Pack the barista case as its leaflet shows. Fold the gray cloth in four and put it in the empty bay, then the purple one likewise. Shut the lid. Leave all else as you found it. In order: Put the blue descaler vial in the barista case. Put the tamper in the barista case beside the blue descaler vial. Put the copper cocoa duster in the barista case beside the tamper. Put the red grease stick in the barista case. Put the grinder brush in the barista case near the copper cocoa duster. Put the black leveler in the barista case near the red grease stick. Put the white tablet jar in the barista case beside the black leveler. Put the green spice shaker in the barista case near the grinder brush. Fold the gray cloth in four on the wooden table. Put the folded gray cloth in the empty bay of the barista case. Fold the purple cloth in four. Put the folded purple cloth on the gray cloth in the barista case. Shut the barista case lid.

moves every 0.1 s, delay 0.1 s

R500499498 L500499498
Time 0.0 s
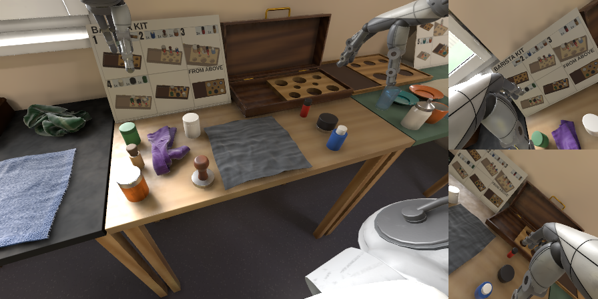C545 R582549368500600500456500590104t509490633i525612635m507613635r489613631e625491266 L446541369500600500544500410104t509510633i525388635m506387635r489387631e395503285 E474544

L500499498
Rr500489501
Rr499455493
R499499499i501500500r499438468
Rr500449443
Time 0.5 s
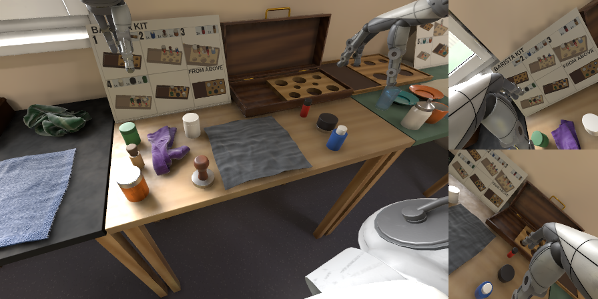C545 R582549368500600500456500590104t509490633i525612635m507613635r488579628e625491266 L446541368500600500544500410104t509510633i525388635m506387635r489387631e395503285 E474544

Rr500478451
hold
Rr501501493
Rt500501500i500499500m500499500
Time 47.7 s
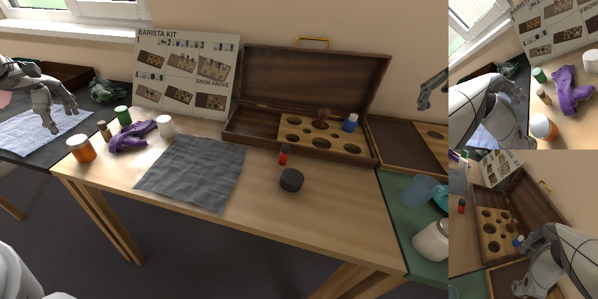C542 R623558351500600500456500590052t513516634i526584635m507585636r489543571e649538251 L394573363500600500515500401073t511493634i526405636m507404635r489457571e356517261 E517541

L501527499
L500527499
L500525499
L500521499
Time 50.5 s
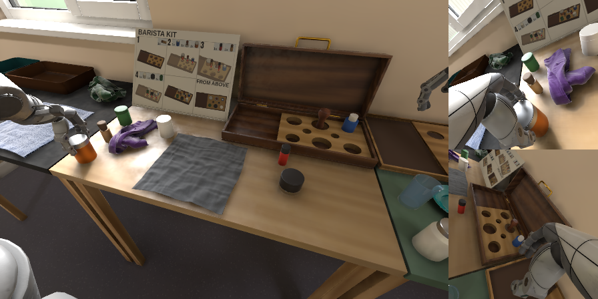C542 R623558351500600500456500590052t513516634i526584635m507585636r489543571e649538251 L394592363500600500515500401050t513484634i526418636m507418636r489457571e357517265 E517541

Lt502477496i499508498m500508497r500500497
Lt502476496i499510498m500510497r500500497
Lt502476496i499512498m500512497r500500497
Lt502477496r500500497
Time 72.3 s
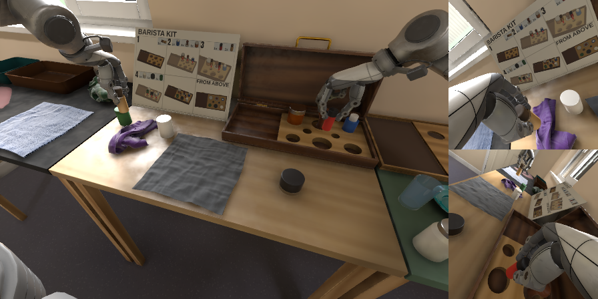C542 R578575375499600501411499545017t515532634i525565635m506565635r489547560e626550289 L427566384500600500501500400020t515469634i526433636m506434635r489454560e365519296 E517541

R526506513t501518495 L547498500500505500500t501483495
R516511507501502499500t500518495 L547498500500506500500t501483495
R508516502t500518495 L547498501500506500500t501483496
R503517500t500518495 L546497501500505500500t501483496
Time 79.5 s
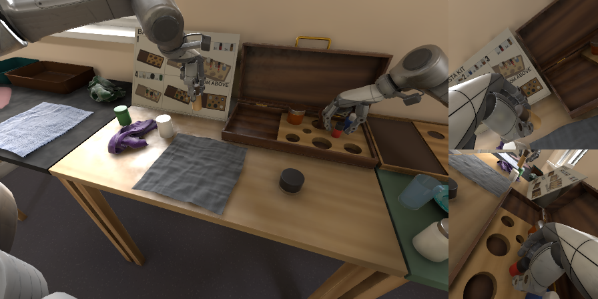C542 R590592381500600502413499549037t514524634i526577635m506577635r489543571e626558289 L479565386500600500481500402020t515469634i526433636m507434635r489454560e392519329 E517541

R499486498 Lt500483495
R499480498 Lt500483495
R500473498 Lt500483495
R500468498t500499500i500501500m500501500 Lt500483495
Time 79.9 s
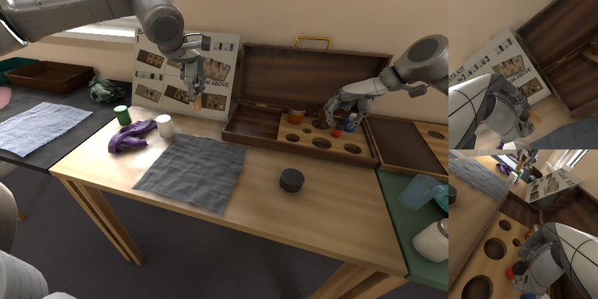C542 R589586381500600502413499549037t514524634i526577635m506577635r489543571e626555289 L479565386500600500481500402020t515469634i526433636m507434635r489454560e392519329 E517541

R500467495 Lt500483495
R500471490i500501500m500501500 Lt500483495
R502477481t500497500i500503500m500503500 Lt500483495
R503482471t500499500i500501500m500501500 Lt500483495
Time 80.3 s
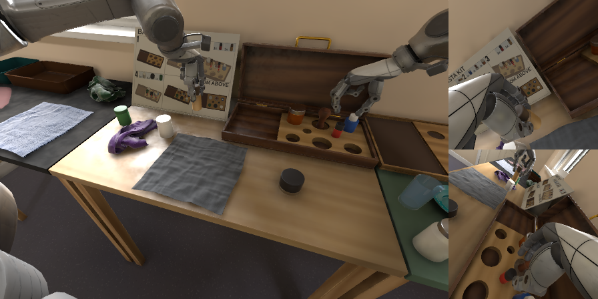C542 R590573379501600503413499549039t514523634i526578635m507578635r489543571e627548289 L479565386500600500481500402020t515469634i526433636m507434635r489454560e392519329 E517541

R504487461t499496500i500504500m500504500 L503499499t500483495
R504492455499500501500t500499500i500501500m500501500 L507499499500501500500t500483495
R505495452t499496500i500504500m500504500 L513499499500502500500t500483495
R505496451t500499500i500501500m500501500 L519498499500502500500t500483495
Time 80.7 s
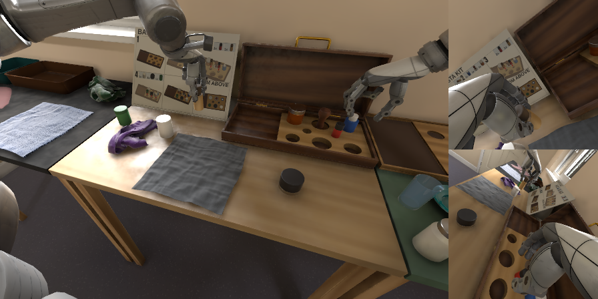C542 R591568363501600503413499550045t514520634i526581635m507581635r489543571e636547278 L481565386500600500480500402020t515469634i526433636m507434635r489454560e393520330 E517541

R505496451498499500500t499496500i500504500m500504500e520504466 L527499500500503500500t500483495
R504495451t500499500i500501500m500501500 L533499500500504500500t500483495
R504496455t499496500i500504500m500503500 L540499500500504499500t500483495
R504496460t500499500i500501500m500501500 L545499500500505499500t500483495
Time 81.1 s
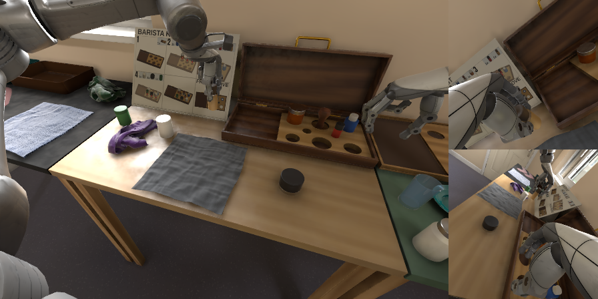C542 R593567342501600502413500549051t513517634i526584635m507585635r489543571e646547262 L493565386500600500475500403020t515469634i526433636m507434635r489454560e401520335 E517541

R503497467498500501500t499496500i500504500m500504500 L547499500501505499500t500483495
R502497473t500499500i500501500m500501500 L547499500501505499500t500483495
R501498481t499496500i500503500m500503500 L547499500501506499500t500483495
R500498488t499494500i500506500m500506500 L547499500500506499500t500483495
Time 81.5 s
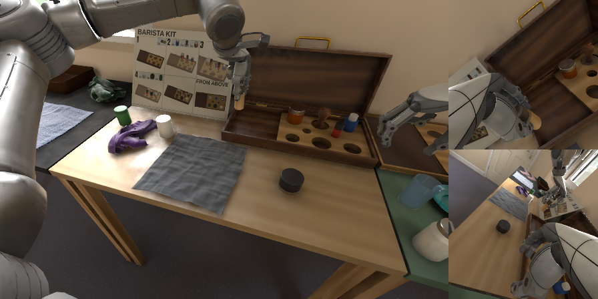C542 R594566330501600501413500549057t513514634i526588635m507588635r489543571e650546249 L513565387500600500468500405020t515469634i526433636m507434635r489454560e417520342 E517541

R500498493t499491500i500509500m500509500 L547499501500505499500t500483495
R499499497m500507500 L547499501501505499500t500483495
L547499500501506499500t500483495
L547499500501506499500t500483495
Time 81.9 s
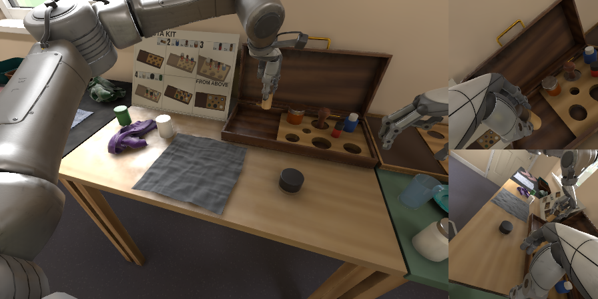C542 R595565327500600500413500549074t511506634i526596635m507596635r489543571e651545246 L534565388501600500460500408020t515469634i526433636m507434635r489454560e435521347 E517541

L547499500501505499500t500483495
L547499500501505499500t500483495
L544500500500505499500t500483495
L541501500500505499500t500483495
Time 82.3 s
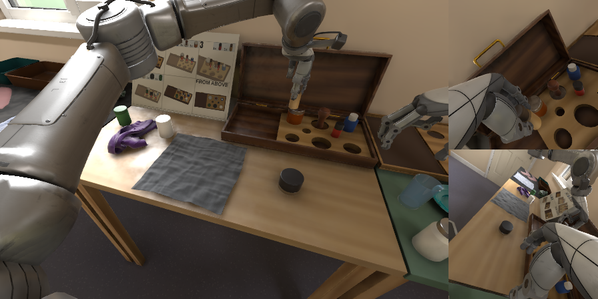C542 R594565327500600500413500549075t511505634i526597635m507597635r489543571e651545246 L554565388501600499453500412020t515469634i526433636m507434635r489454560e454522348 E517541

L532504500501504499500t500483495
L522509500501503499500t500483495
L512515500t500483495
L506520500t500483495
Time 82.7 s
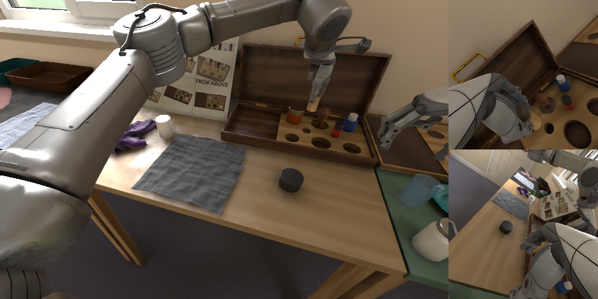C542 R594565327500600500413500549075t511505634i526597635m507597635r489543571e651545246 L567568388501600499448500414020t515469634i526433636m507434635r489454560e467524346 E517541

L502524500501500499500t500483495
L499525500t500483495
L498522499t500483495
L498517499500500499500t500483495
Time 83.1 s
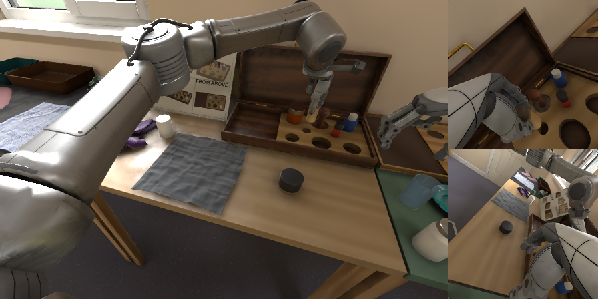C542 R594565327500600500413500549075t511505634i526597635m507597635r489543571e651545246 L568578388502600500448501414020t515469634i526433636m507434635r489454560e468529347 E517541

L498514499t500483495
L498512499t500483495
L499511499t500483495
L499508499t500483495
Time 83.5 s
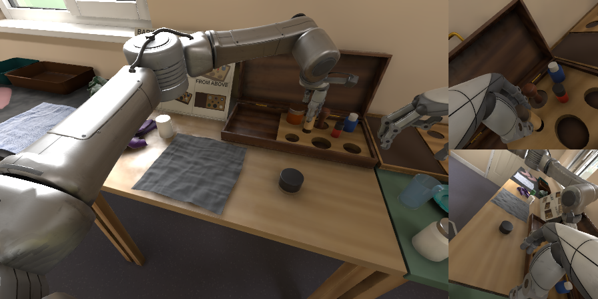C542 R594565327500600500413500549075t511505634i526597635m507597635r489543571e651545246 L568585388502600500448501415020t515469634i526433636m507434635r489454560e468533348 E517541

L499504500t500483495
Lt500483495
L498499499t500483495
Lt499483495
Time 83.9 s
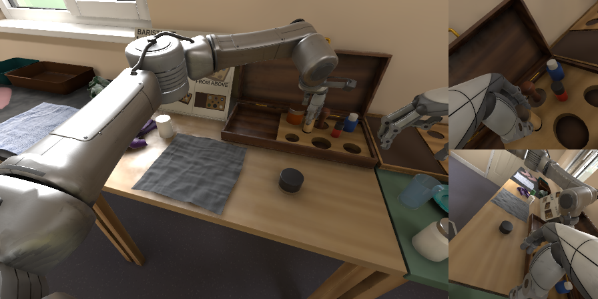C542 R594565327500600500413500549075t511505634i526597635m507597635r489543571e651545246 L568587388503600500448501415020t515469634i526433636m507434635r489454560e468534348 E517541

Lt499483495
Lt499483495
Lt499483495
R498499500 L498499500t499483495
Lt499483495
Lt499483495
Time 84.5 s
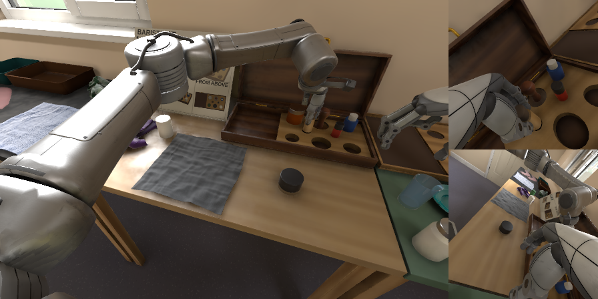C542 R594565327500600500413500549075t511505634i526597635m507597635r489543571e651545246 L568587389502600500448501415020t515469634i526433636m507434635r489454560e467534348 E517541

R498499499 Lt499483495
Lt499483495
Lt499483495
L499501499t499483495
L499503499t499483495
L499504499t499483495
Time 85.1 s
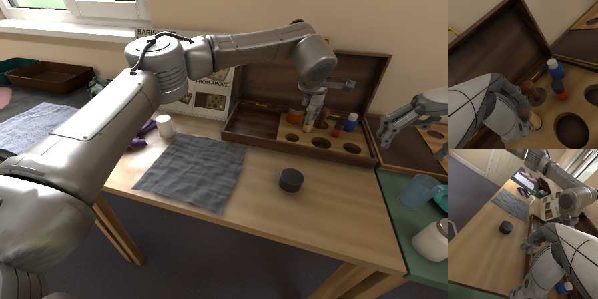C542 R594565327500600500413500549075t511505634i526597635m507597635r489543571e651545247 L568587389502600500448501415020t515469634i526433636m507434635r489454560e467534348 E517541

L498504499t499483495
L498504499t499483495
L499504500t499483495
L499505499t499483495
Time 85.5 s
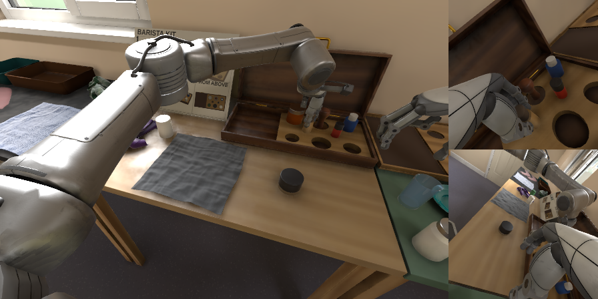C542 R594565327500600500413500549075t511505634i526597635m507597635r489543571e651545247 L568590389502600500448501415020t515469634i526433636m507434635r489454560e467536348 E517541

L499505499t499483495
L499504499t499483495
L499502499t499483495i498509497
Lt499483495
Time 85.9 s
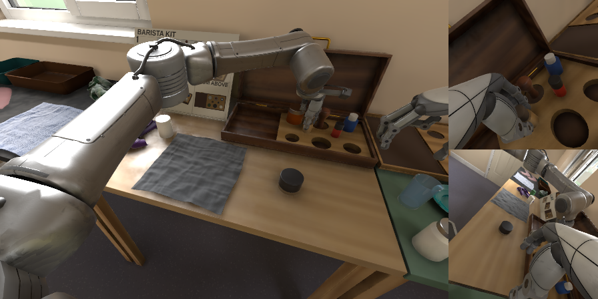C542 R594565327500600500413500549075t511505634i526597635m507597635r489543571e651545247 L568592389502600500448501415020t515469634i526433636m507434635r489454560e467537349 E517541

Lt499483495
Lt499483495
Lt499483495
Lt499490497i499506498m500505498
Lt500498500i500501500m500501500
Lt500501500i500499500m500499500
hold
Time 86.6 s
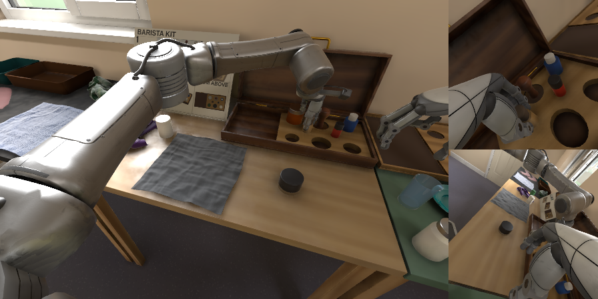C542 R594565327500600500413500549075t511505634i526597635m507597635r489543571e651545247 L568592389502600500448501415021t515470634i526433636m507433635r489454560e467537349 E517541

Li500499500m500499500
Lt500501500i500499500m500499500
Lt499504500i500496500m500496500
Lt499507500i499491500m500490500r500502504
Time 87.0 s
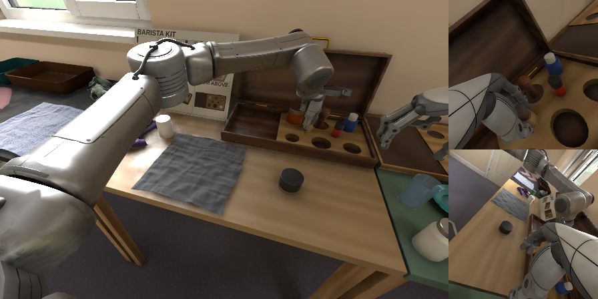C542 R594565327500600500413500549075t511505634i526597635m507597635r489543571e651545247 L568592389502600500448501415024t515472634i526431636m507432636r489454560e467537349 E517541

Lt499505500i500493500m500492500r500503507
Lt500501500r500502507
Lr500500506
Lr500500504
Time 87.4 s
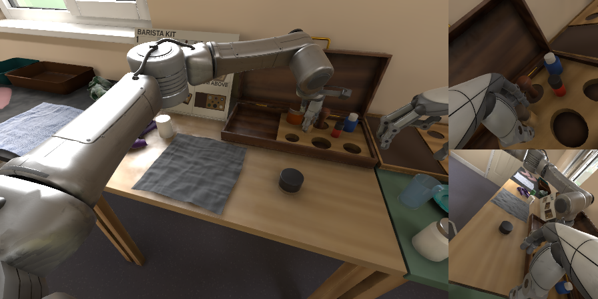C542 R594565327500600500413500549075t511505634i526597635m507597635r489543571e651545247 L568592389502600500448501415038t514477634i526423636m507423636r489457567e467537349 E517541

Lt500499500
hold
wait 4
L499498499
L499495499
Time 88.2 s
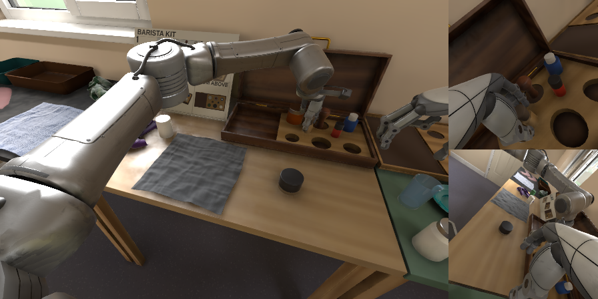C542 R594565327500600500413500549075t511505634i526597635m507597635r489543571e651545247 L568592389502600500448501415037t514476634i526423636m507423636r489457571e467537349 E517541

L499490499
L498483499
L498476499
L499468500
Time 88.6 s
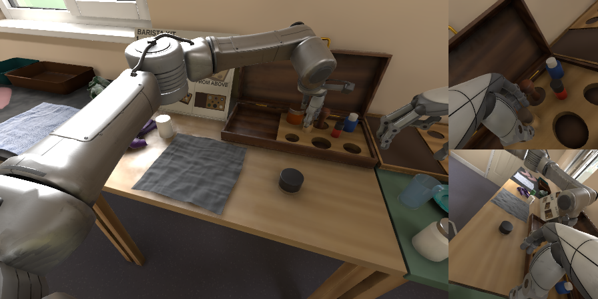C542 R594565327500600500413500549075t511505634i526597635m507597635r489543571e651545247 L568587388503600500448501415037t514476634i526423636m507423636r489457571e467535348 E517541

L498464500
L494465499
L487469499500499500500t500501500i499499500m500499500
L478476500500498500500
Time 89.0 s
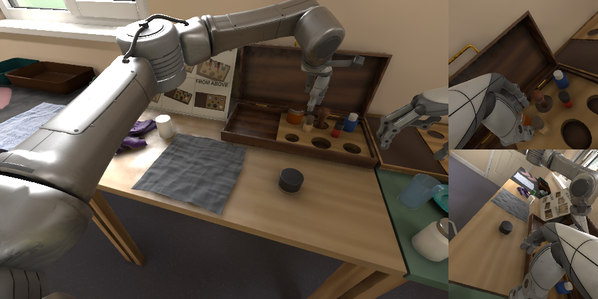C542 R594565327500600500413500549075t511505634i526597635m507597635r489543571e651545247 L567573389503600500448501414037t514476634i526423636m507423636r489457571e467528347 E517541

L467484501500497501500t500502500i500498500m500498500
L455492501500496501500t500502500m500498500
L447497500499495500500
L444499501499495500500t500503500i500498500m500498500
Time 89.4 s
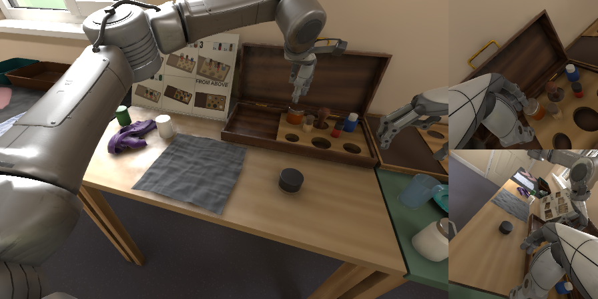C542 R594565327500600500413500549075t511505634i526597635m507597635r489543571e651545247 L552568389502600501453502412041t514478634i526421636m507420636r489457571e455523348 E517541

L444500501499495501500t500502500
L444500501499495501500t500503500i500497500m500497500
L444500501499494501500t500501500i500499500m500499500
L444499501500494501500t499503500i500497500m500497500
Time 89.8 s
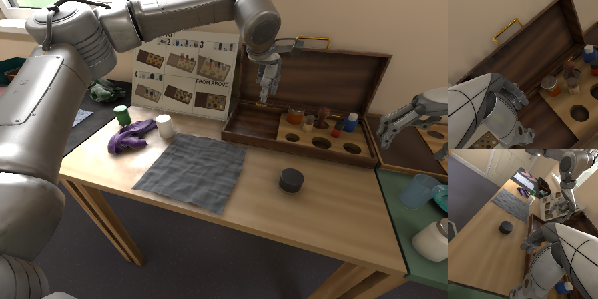C542 R594565327500600500413500549075t511505634i526597635m507597635r489543571e651545246 L529568390502600500460501409046t513480634i526418636m507418636r489457571e434522347 E517541

R498499499 L444499501500495501500t500501500i500499500m500499500
R495500500 L444499501499495501500t499504500i500496500m500496500
R491501501 L444499501499495501500t500501500i500499500m500499500
R485502501500499499500 L444500501499495501500t499504500i500496500m500496500
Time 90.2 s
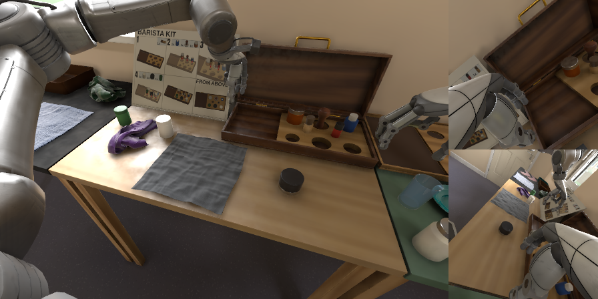C542 R593566328500600500413500549075t511505634i526597635m507597635r489543571e651545247 L505567390501600500467501406052t513483634i526415636m507415636r489457571e414522342 E517541

R479502502500498500500 L444500501499495501500t500501500i500499500m500499500
R473503503500498500500 L445499501500494501500t499504500i500496500m500496500
R467506504500497500500 L445499501500494501500t500502500i500498500m500499500
R461507505500497500500 L445499501500495500500t499504500i500496500m500496500
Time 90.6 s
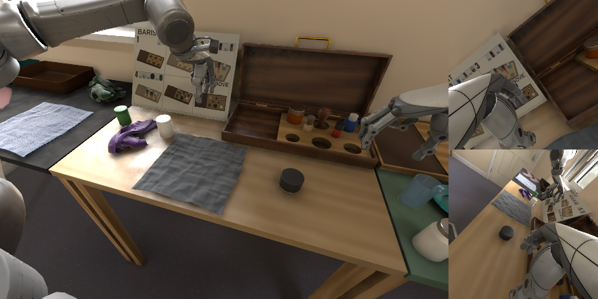C542 R584567329501600500412501547075t511505634i526597635m507597635r489543571e650546252 L482568391500600501475501403058t513486634i526412636m507412636r489457571e397522333 E517541

R457507505501496500500 L446499501499495500500t500502500i500498500m500499500e468499474
R454508505501496500500 L448499501499495501500t499504500i500497500m500496500e472497474
R454508506500496500500 L454501500500495501500t500502500m500498500
R454509506500496501500 L465506500t500502500i500497500m500497500
